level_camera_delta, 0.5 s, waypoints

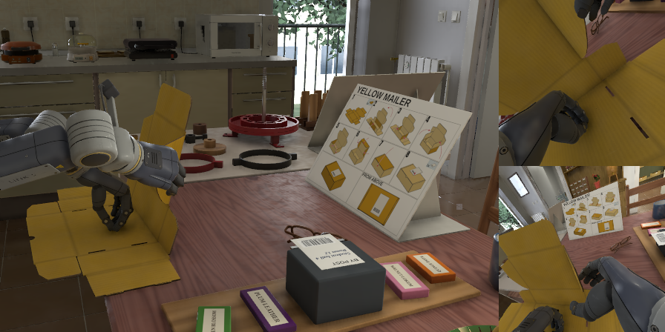R -183 308 946, -30 57 76, 95 9 30, 43, tips 15 18 124, 21 76 126, 4 76 125, -13 77 122, -28 79 109. L -285 454 1029, -2 100 -2, -90 -2 -43, 0, tips 14 -45 122, 21 -53 123, 4 -55 124, -12 -56 121, -28 -58 109. Base. Camera 1219, 0 30 96, 100 -1 0

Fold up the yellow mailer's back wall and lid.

R505501504500500500506t500497500i500502500m500503500r500503500l500503500 L498505500500500501500t502496499i500502499m500500501r500500500l500500500 B500500500
